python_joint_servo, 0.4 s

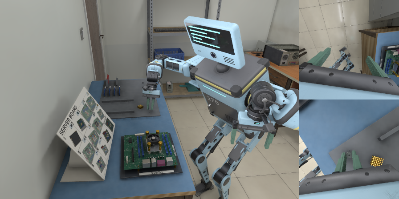R joints 108 83 -78 135 -95 68 7, 415 -303 41, 26 26 -93, 70 -71 0, 18. L joints 152 75 -88 118 113 -113 93, 380 379 225, -1 0 -100, 71 -71 -1, 110. Torso joints 334. Base. Camera 1016 716 751, -44 -76 -48, -86 51 -1
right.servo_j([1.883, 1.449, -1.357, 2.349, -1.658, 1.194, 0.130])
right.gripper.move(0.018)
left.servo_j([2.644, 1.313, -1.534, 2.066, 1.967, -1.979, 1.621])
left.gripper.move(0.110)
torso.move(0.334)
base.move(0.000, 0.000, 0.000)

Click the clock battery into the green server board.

right.servo_j([2.044, 1.289, -1.247, 2.288, -1.501, 1.428, 0.220])
right.gripper.move(0.000)
left.servo_j([2.644, 1.313, -1.534, 2.064, 1.967, -1.979, 1.620])
